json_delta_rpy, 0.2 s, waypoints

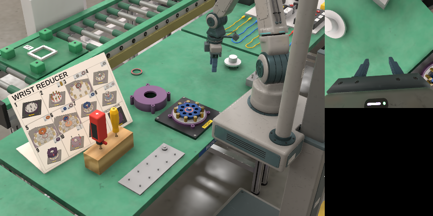R 422 -146 88, 0 1 -100, -67 74 1, 58. Base. Camera -561 1339 1152, 53 -61 -59, -76 -65 0

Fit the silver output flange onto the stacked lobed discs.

{"arm": {"position": {"x": 6.0, "y": -57.0, "z": -0.2}, "rotation": {"roll": -0.2, "pitch": -0.1, "yaw": -9.4}}}
